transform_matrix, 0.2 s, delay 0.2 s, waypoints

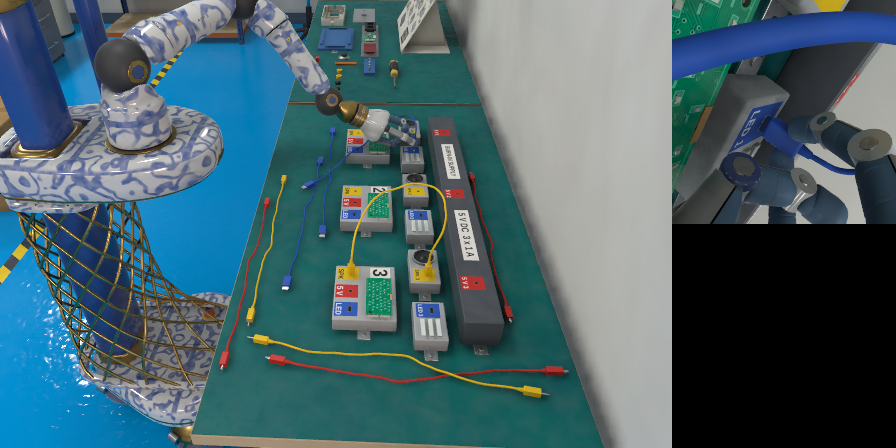R 696 227 54, 87 4 -48, 49 0 87, 21, tips 0 28 101, 14 4 146, -12 5 145. Base. Camera 583 -1095 780, -6 79 -61, 100 6 -2
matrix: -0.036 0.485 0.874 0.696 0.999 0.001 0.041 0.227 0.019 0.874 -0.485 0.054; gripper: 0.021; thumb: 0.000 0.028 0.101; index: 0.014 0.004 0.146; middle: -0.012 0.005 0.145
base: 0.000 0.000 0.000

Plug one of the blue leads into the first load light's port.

matrix: -0.033 0.496 0.868 0.696 0.999 0.003 0.037 0.225 0.016 0.868 -0.496 0.045; gripper: 0.005; thumb: 0.000 0.028 0.102; index: -0.003 -0.002 0.137; middle: 0.004 -0.002 0.136
